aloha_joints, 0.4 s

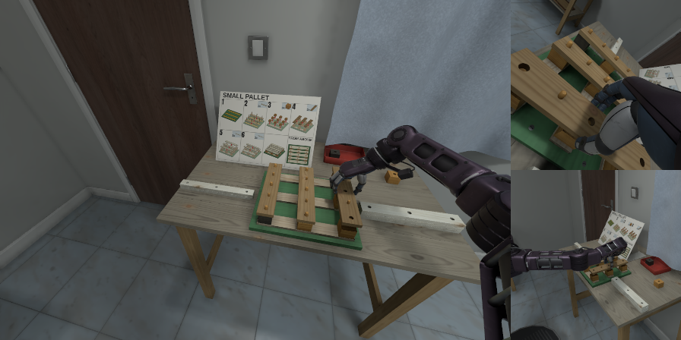R joints 89 48 -91 54 127 -78 -77, 567 -278 74, -1 0 -100, 20 98 0, 45, tips 14 10 105, 20 68 106, 6 68 106, -9 36 47, -18 35 43. Torso joints 551. Base. Camera 138 -2 490, 79 0 -62, 0 -100 0
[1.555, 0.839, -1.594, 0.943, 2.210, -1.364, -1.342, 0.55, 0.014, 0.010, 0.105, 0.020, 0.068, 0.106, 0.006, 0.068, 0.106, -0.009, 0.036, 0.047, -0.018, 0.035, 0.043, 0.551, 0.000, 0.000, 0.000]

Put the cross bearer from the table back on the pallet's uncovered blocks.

[1.551, 0.838, -1.619, 0.942, 2.227, -1.345, -1.357, 0.37, 0.016, 0.033, 0.101, 0.019, 0.057, 0.104, 0.005, 0.056, 0.103, -0.009, 0.036, 0.046, -0.018, 0.034, 0.043, 0.549, 0.000, 0.000, 0.000]
